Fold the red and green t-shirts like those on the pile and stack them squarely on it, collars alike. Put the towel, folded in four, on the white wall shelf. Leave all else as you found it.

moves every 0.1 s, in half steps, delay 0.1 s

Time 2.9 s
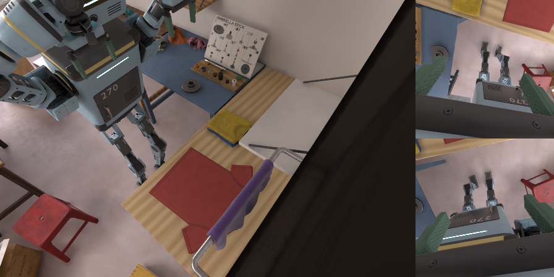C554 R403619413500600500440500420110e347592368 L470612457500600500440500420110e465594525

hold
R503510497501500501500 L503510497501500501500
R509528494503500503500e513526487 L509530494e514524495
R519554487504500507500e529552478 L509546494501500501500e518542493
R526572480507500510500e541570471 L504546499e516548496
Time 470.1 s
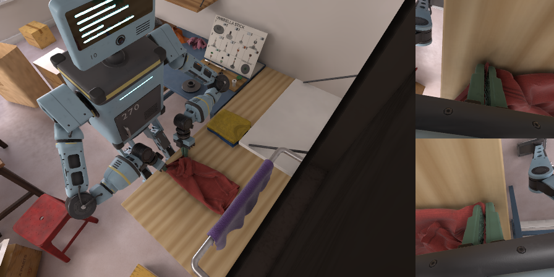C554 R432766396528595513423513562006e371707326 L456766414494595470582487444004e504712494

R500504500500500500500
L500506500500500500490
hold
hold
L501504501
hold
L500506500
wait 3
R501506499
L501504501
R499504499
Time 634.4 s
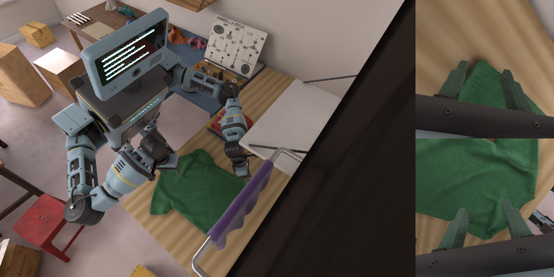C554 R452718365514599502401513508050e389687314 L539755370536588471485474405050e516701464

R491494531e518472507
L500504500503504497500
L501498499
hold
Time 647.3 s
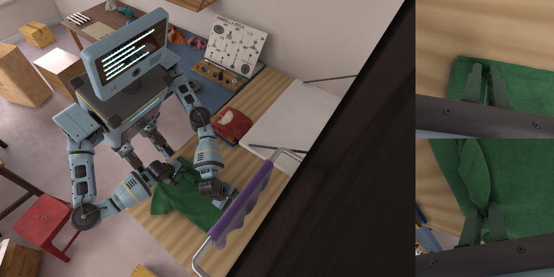C554 R457761390536583543445556439012e378712316 L522763345556583496444534425012e482700422

R506494506500500500504 L506494509500500500504
R500486500 L497488506
R493478493 L489480503
R486472486 L482472501
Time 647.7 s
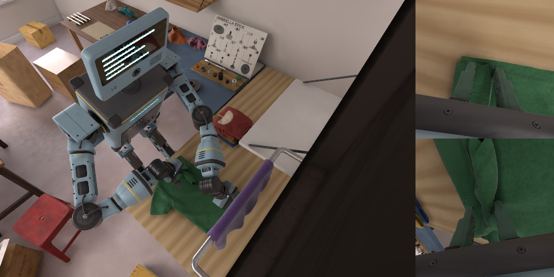C554 R458760391536583543445556439028e379712316 L523761347556583496444534425028e485699424

R483468483 L477468500
R483464480e479470487 L475464503
R485462481 L475462503
R492474489 L484474501
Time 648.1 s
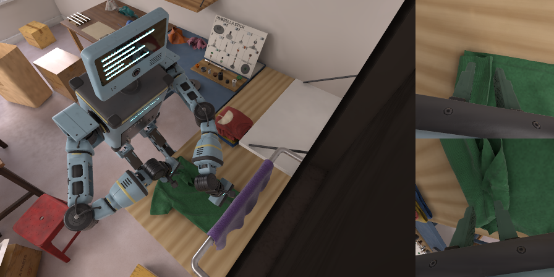C554 R455753387536583543445556438028e375707314 L518754347556583496444535425028e488695425

R496492496
hold
hold
R507500504494498503472
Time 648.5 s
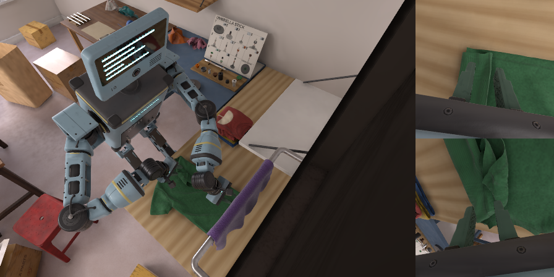C554 R453750385536583543445556438028e373705313 L516751347556583496444535425028e489693425

R513500510489498506500
R517502512486498508500
R517504512486498508500
R515504510487498510500
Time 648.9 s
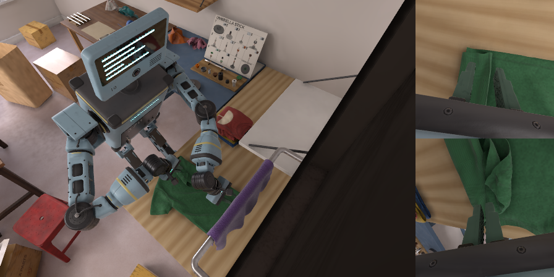C554 R455750387532587538444550434000e380704314 L516751347556583496444535425028e489693425

R514504509489498508500
R514506509487498507500
R513506510486498508500
R513506510487500510500
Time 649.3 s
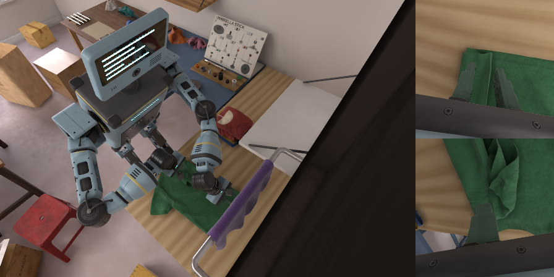C554 R459751389526592529442539429000e391703317 L516751347556583496444535425028e489693425

R511508509489498508500
R513510507487498507500
R513512507486498508500
R513516507487498510500
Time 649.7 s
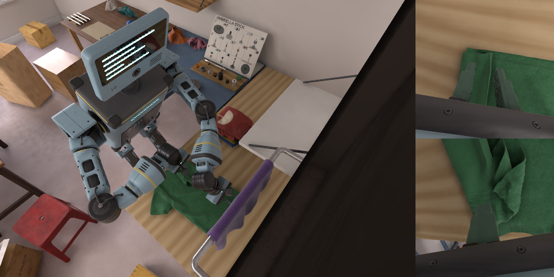C554 R461753391520596521441529425000e400701321 L516751347556583496444535425028e489693425

R513516507489498508500
R511518506489498508500
R507522504487498510500
R504524501487498510500
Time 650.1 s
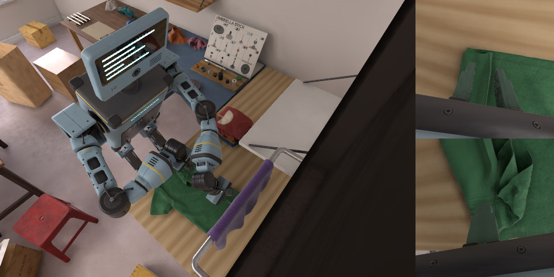C554 R464756392514598513440519422000e408700326 L516751347556583496444535425028e489693425

R501526499487498507500
R494522491490498507500
R489516486494500506500
R479508476
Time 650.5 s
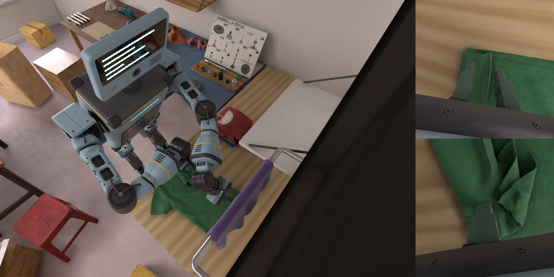C554 R464762392507600503441506420000e413701329 L516751347556583496444535425028e489693425

R471500467501500499500
R468496464504500496500
R468496464507500493500
R469496466510500493500
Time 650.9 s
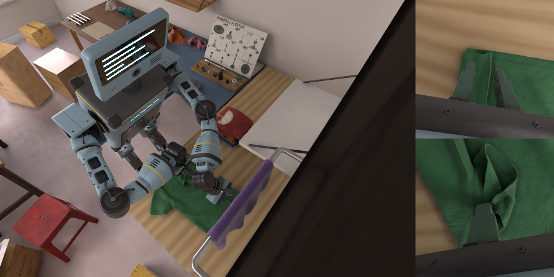C554 R459762385507600503441507420000e406701324 L516751347556583496444535425028e489693425

R469494466510500493500e438490468
R469496466510500493500e435492471
R469498466509500494500
R468500464509500494500
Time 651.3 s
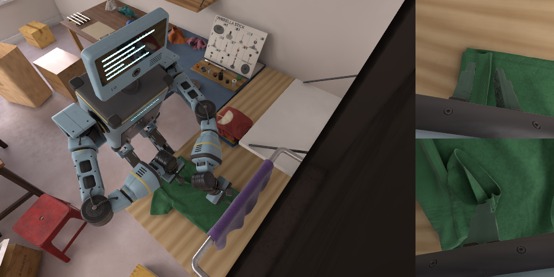C554 R452761378513599511441516421000e392700317 L516751347556583496444535425028e489693425

R468500467509500494520
R471500470506500497500
R475494474504500499500
R478482480501500501500 L500500500
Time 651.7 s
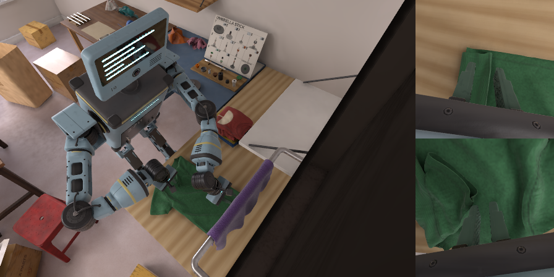C554 R445761371516597516442523422020e377700313 L516751347556583496444535425028e489693425

R479468487500498503500
R479458490499498504500
R479454493500500506530
R480456494497500506500
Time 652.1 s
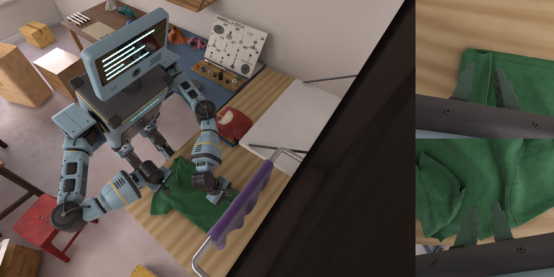C554 R441756368515597517442523422020e371696311 L516751347556583496444535425028e489693425

R477460497497500506500
R476464501496500504500e490472496
R473466504496500504500
R470466507494500506500
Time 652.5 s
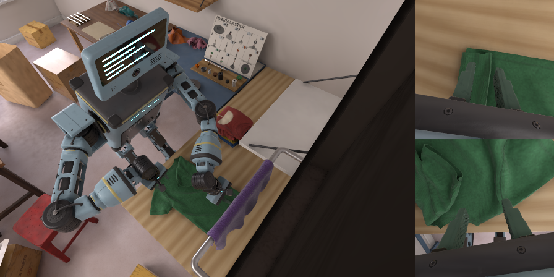C554 R436746367512598515441519421050e369691310 L516751347556583496444535425028e489693425

R472468508494500506500
R483482505
R494494503
R500500500
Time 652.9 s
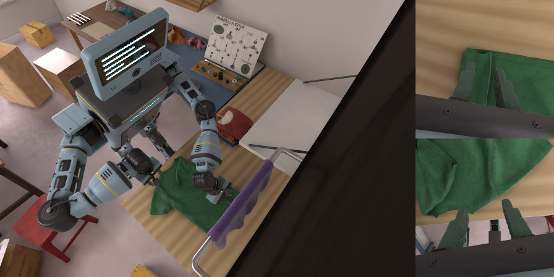C554 R430740368508599511441514420050e368687310 L516751347556583496444535425028e489693425

hold
B500500499
B500496489
B501489472
B502483455
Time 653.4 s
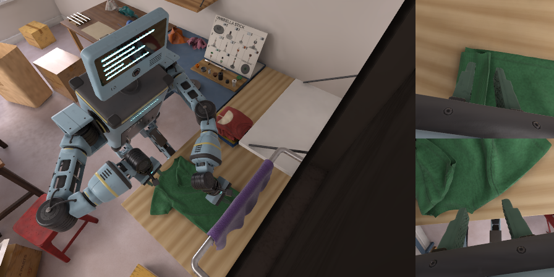C554 R429740367508599511440514421050e366687310 L515751346556583496443534426028e488693424

B502480448
B501481450
B501486463
B501494482
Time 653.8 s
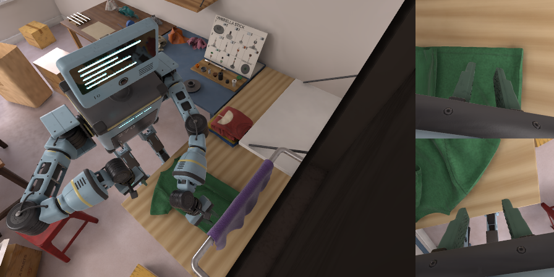C554 R411740355510599510429514431050e341687308 L493751321555583488433535435028e478693403

hold
hold
hold
hold
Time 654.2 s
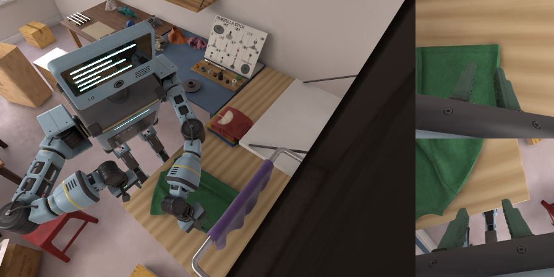C554 R408740354510599509427514433050e336687308 L489751317554583486431535437028e476693399

hold
hold
hold
R507504493499490501500 L501500499497498503522
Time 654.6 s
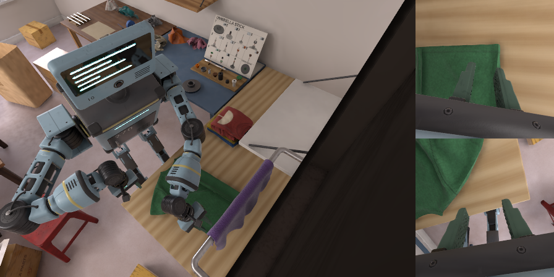C554 R408740354510599509427514433050e336687308 L489751317554583486431535437028e476693399

R514508486496480501500 L504502496491494506500
R517512483496474501500 L506504494490494507500
R517512483496474501500 L506504494490494507500
R517514483497476503500 L506504494490494507500
